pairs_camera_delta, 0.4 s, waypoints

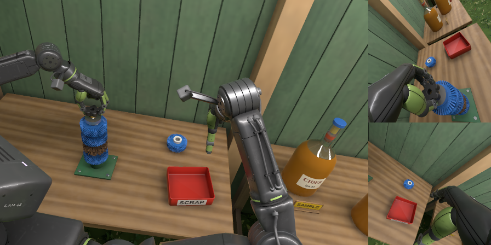R 69 28 729, -16 74 65, 12 -64 76, 96, tips 15 -12 123, 21 106 124, 4 106 125, -13 107 122, -28 104 102. L -305 -39 926, -15 74 65, -94 9 -33, 28, tips 14 -25 124, 26 -69 125, 5 -67 125, -10 -41 56, -22 -41 51. Base. Camera 1674, 15 -74 -66

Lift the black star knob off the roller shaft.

R: position x=+0 y=+0 z=+0 | L: position x=+0 y=-3 z=-3 rotation rx=+7.2 ry=-34.0 rz=-30.2 grip=-19 thumb thumb_x=+6 thumb_y=-44 thumb_z=-21 index index_x=-5 index_y=+26 index_z=-9 middle middle_x=+0 middle_y=+23 middle_z=-10 ring ring_x=-1 ring_y=-2 ring_z=-1 little little_x=+0 little_y=+0 little_z=+0 | base forward=+0 left=+0 turn_left=+0.0
